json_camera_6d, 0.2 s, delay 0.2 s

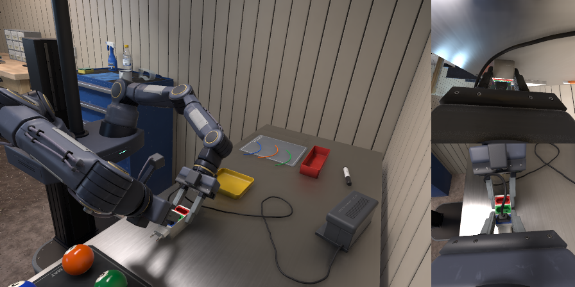R -115 169 633, 33 43 84, 85 26 -46, 33. L -90 188 688, -44 83 -34, 85 27 -45, 41. Camera 473, 8 -92 -39
{"right": {"position": [-0.115, 0.169, 0.633], "rotation": [0.417, -0.865, 0.279, 0.848, 0.260, -0.462], "gripper": 0.033}, "left": {"position": [-0.090, 0.188, 0.688], "rotation": [0.285, 0.484, 0.828, 0.852, 0.267, -0.450], "gripper": 0.041}}

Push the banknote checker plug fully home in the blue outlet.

{"right": {"position": [-0.116, 0.182, 0.638], "rotation": [0.419, -0.863, 0.283, 0.848, 0.260, -0.462], "gripper": 0.000}, "left": {"position": [-0.091, 0.189, 0.688], "rotation": [0.288, 0.483, 0.827, 0.852, 0.264, -0.451], "gripper": 0.032}}
